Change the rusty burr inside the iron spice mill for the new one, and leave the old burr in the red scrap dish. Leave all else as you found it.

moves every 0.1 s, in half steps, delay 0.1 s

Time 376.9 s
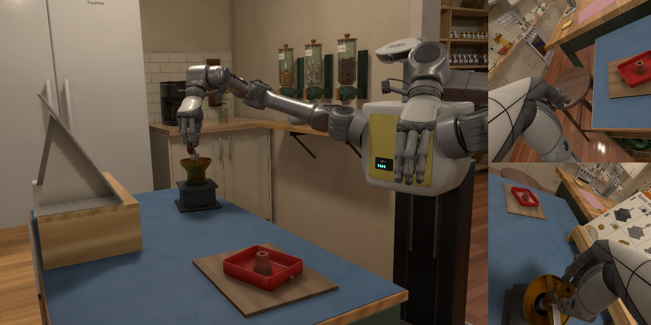C512 R459547584500600501468501405024t515530634i526570636m506570635r489546560e515515679 L580548452500600500550500587104t509510633i525388635m506387635r489387631e674519441

R502508499t500515496
R502508499t500515496
R502510501t500515496
R504510501t500515496
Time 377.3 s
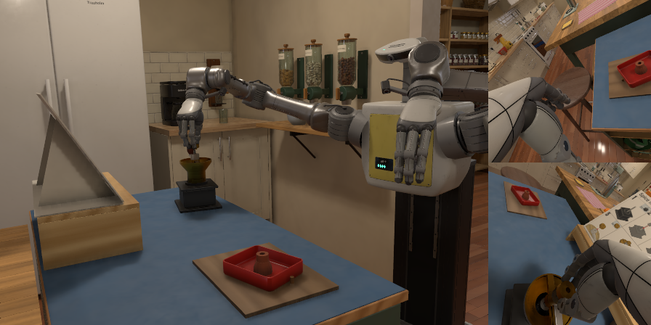C512 R459549584500600501468501405024t515530634i526570636m506570635r489546560e515515679 L580548452500600500550500587104t509510633i525388635m506387635r489387631e674519441

R504508501t500515496
R502506501t500515496m500493497e501494498
Rt500515496e499498498
Rt500515496m500494498
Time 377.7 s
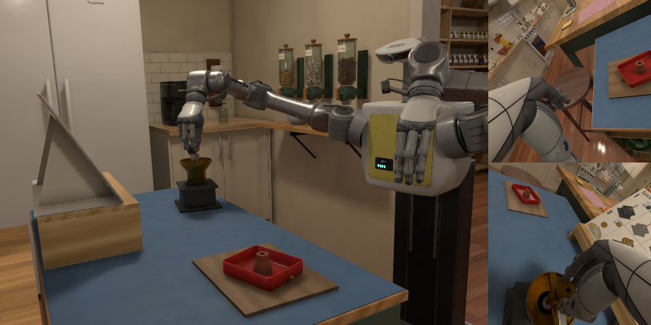C512 R459552584500600500468501405024t515530634i526570636m507570635r489546560e515515679 L580548452500600500550500587104t509510633i525388635m506387635r489387631e674519441

R502500501t500515496
Rt500515496
R502500501500508500500t500515496
R502500501500546500500t500515496
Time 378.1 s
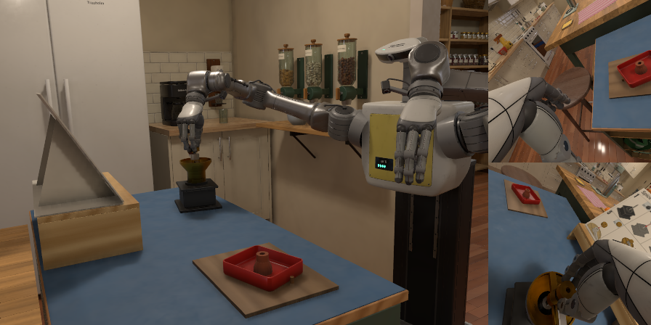C512 R459552584500600500468500405024t515530634i526570636m507570635r489546560e515515679 L580548452500600500550500587104t509510633i525388635m506387635r489387631e674519441

R502500501502586501500t500515496
R504500501499606502500t500515496
R502500499499612502500t500515496
R502500499499612502500t500515496e463508451
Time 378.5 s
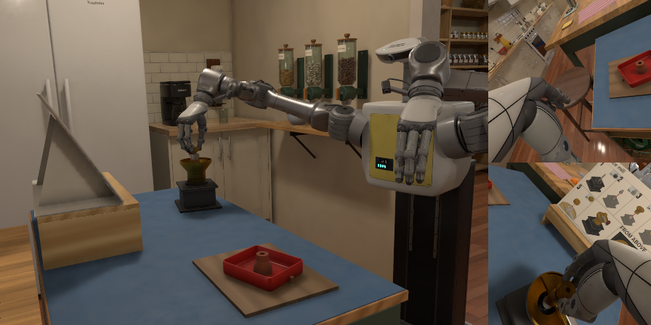C512 R460552584501600501425501433024t515530634i526570635m507570635r489546560e516514680 L581548452500600500550500587104t509510633i525388635m506387635r489387631e674519441

R502500501501604502500t500511497i499493498m500495498
R502498501501566502500t500504499i500498499m500499499
R502498501502526501500t500501500i500501500m500501500
Rt500501500
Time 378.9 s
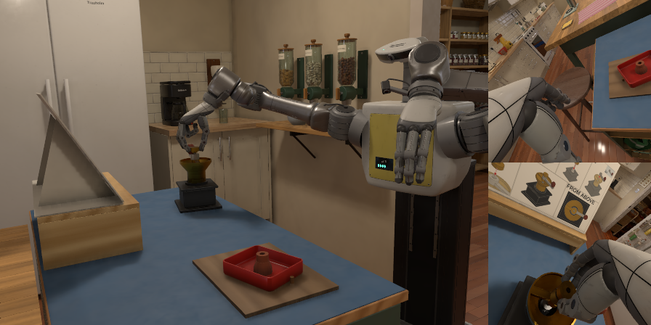C512 R459552584500600500400500496025t515529634i526570635m507570635r489546560e510516671 L580548452500600500550500587104t509510633i525388635m506387635r489387631e674519441

Rt500500499i500501500m500501500
Rt500499500i500501500m500501500
Rt500497500i500503500m500503500
Rt499494500i499508500m500506500r500499503
